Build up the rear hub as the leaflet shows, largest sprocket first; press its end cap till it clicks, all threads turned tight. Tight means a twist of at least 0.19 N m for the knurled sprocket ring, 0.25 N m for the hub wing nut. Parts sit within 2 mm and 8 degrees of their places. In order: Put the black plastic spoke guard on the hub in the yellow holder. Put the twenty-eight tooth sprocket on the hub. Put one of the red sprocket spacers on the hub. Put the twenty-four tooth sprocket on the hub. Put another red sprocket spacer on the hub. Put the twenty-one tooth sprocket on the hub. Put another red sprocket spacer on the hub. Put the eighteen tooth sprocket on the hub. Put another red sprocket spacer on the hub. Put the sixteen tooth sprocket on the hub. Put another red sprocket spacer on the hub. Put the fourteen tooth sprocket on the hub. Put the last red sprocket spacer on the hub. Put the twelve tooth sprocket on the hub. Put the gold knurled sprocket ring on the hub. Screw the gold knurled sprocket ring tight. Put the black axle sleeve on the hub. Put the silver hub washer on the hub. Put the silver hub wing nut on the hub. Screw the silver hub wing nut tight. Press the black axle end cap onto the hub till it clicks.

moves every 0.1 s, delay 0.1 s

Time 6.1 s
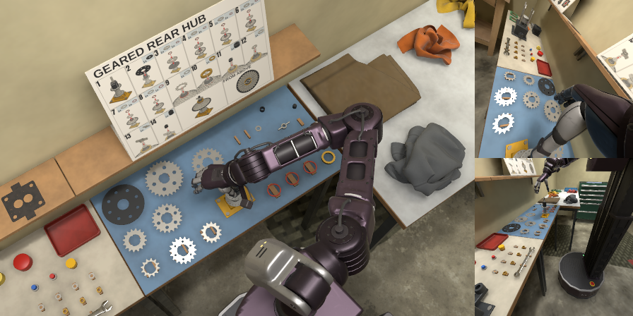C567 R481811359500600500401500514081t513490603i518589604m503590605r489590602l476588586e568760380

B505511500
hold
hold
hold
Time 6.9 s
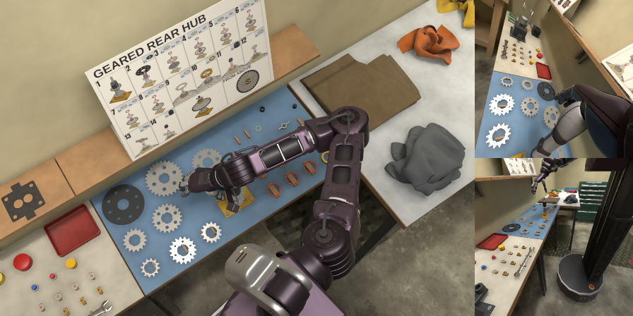C567 R475811357500600500401500514081t513490603i518589604m503590605r489590602l476588586e561761378

Ri497500500m500467492r500476499l501487505
Ri496500500m501453473r501450481l504461502
Ri496500500m502461461r502451459l506447481
Rm502481467r502472457l505461461
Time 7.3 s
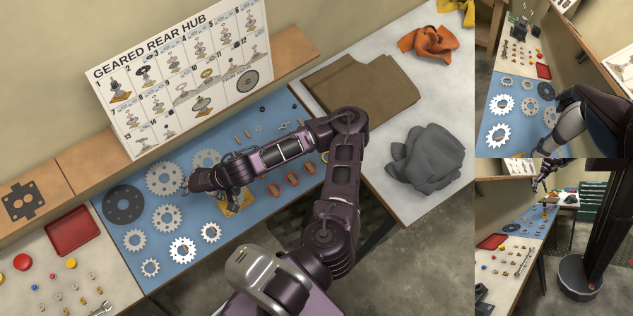C567 R475811357500600500401500514070t513490603i515589604m504556596r489562600l478571591e561761378

R500500499r501493473l502484466
Rm500499494
Rr500501497l500501494
R497502500t500507501i500493500r500500499
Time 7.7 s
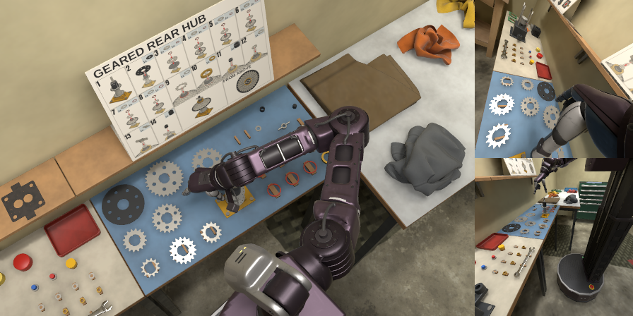C567 R475811357500600500401500514060t513489603i513588604m505537563r491534557l482532553e561761378

R490509501t500511498i500488494r500500499
R481518502t500512495i500487491
R471529504t500512488i500491488
R465536506t500511495i500497501l500500499
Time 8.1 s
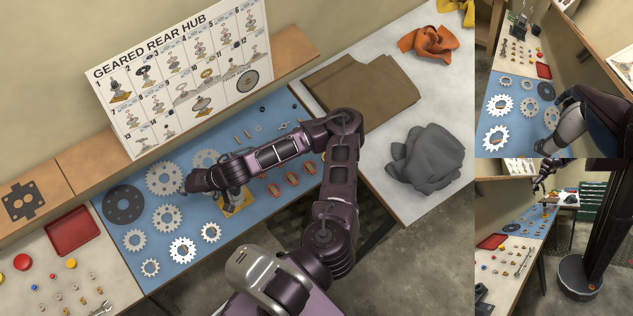C567 R472815358500600500401500514042t513500602i513574600m505536563r491534556l482532551e557763379

R461538506t500500498i500500499
R459537506t500502498i500498499
R458536507t500510497i501487494m500500498r500500498l501501499
R456534508t500499498i500500497m501500500r501500500l501500500
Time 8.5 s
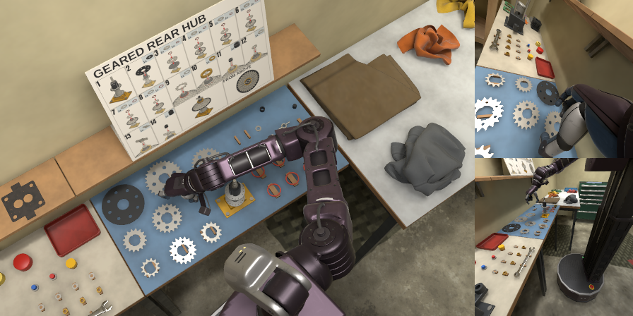C567 R456830361500600499401500514034t513507596i513571596m505536563r491534555l482532550e542773377

R455532508t500499499i500502500m500500501r500500501e455513488
R454531507t500496497i500506499m500500501r500500501l500500501
R454530507t500499497
R458530507501500500500i500501498
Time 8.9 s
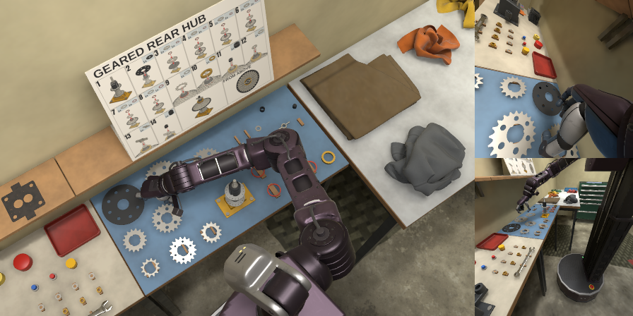C567 R438844365500600499401500514030t513510593i513569593m505536563r492534555l482533550e523779372

R466527506
R476522504
R485518502
R492513501
